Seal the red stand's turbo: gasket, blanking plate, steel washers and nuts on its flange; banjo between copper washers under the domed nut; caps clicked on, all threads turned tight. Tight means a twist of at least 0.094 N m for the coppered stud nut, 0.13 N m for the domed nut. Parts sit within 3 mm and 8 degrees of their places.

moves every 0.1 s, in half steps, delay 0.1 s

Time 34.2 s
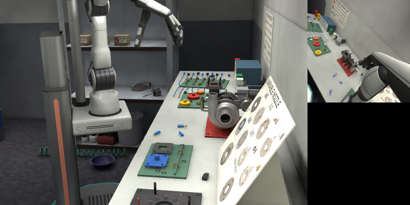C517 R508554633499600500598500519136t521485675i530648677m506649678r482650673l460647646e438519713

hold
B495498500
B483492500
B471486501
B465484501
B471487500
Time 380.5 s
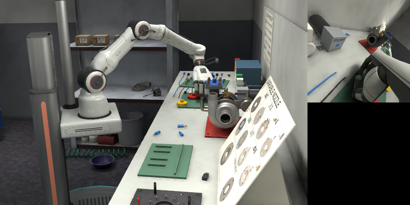C517 R575655754499600493514493401011t524543655i525590657m509562606r486557594l470555584e484552740

hold
Rt500503500i500497500
Rt500505500i500494500
hold
Rt500503500i500494499
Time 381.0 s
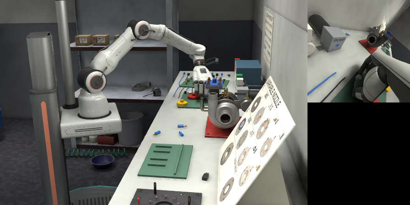C517 R575655754500600493514493401006t524547655i525586657m509562606r486557594l470555584e484552740

Rt500499499i500498498m500500499r500500499
Rt501502498i501496497m500500497r500501497l500500498
Rt501506497i501494497m500499495r500500496l501500496
Rm500500495r500500496l501501496
Rt500507498i501494498m500500495r500500496l501501496
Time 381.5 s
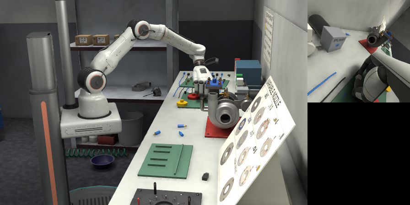C517 R575655754500600493514493401004t525547654i526583656m509561602r486557591l470556581e484552740

R498494498t500507498m500500495r500500496l501501496
R498490498i501493498m500500496r500500496
R500484498m500500496r499501496l500501497
R500484498i501493497m500500496r499501496l500501497
R498484498t501507497m500500496r500501496l500501497
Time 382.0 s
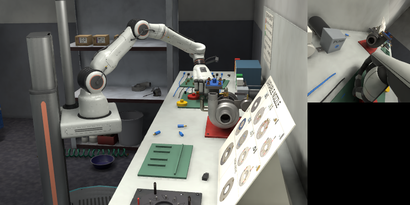C517 R575652754500600493514493401003t524548654i525583657m509562594r486558584l470557576e484551740

R498488498
R498492498m500501497r500502498l500501498
hold
Rm500502498r499502498l500501499
hold
R498496496
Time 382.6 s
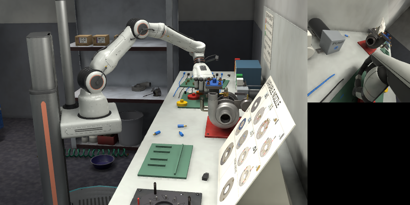C517 R575651754500600493514493401004t524548654i525583657m509564589r486560580l469559572e483550739

R486486478500498500500
R472472456500496500500
R455460428500492498500
R443456404500488500500
R437454393500486500500
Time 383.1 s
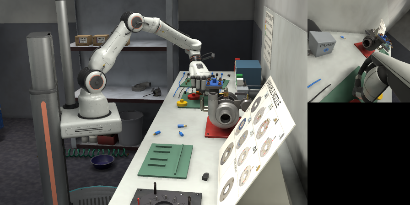C517 R566644739501600494520494402004t524548654i525583657m509564589r486560580l469559572e472537729

R439456389500484500500
R439456385498484502500
R443458384498484502500
R447458384498482500500
R449458380498482500500
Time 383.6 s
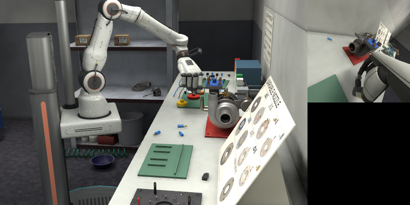C517 R552634712502600495534495406004t524548654i525583657m509564589r486560580l469559572e452524714

R457458378498482502500
R467460376496484502500
R481462374496484500500
R497464376498484500500
R527470384498486500500
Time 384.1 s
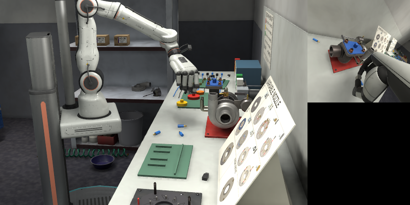C517 R543623680502600496550495413004t524548654i525583657m509564589r486560580l469559572e428519704

R553480402496488498500
R561492433496492498500
R552498468
R532498488496498498500
R514498496
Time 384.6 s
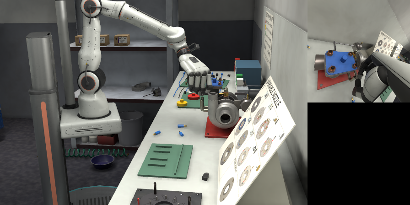C517 R555620661502600496557495418004t524548654i525583657m509564589r486560580l469559572e436519702

hold
R502498500
hold
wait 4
R500500502
hold
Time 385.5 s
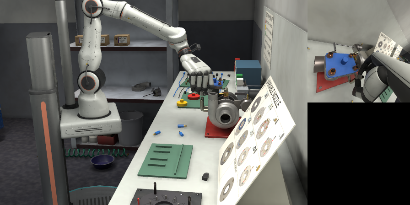C517 R556620661503600495557494418004t524548654i525583657m509564589r486560580l469559572e436519702

hold
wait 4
R498506500
R498512500
R498516500
R498516500
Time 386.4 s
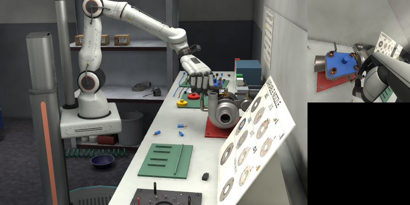C517 R556622661503600495557494418004t524548654i525583657m509564589r486560580l469559572e437520702

R498520500
R498520500
R498512500
hold
hold
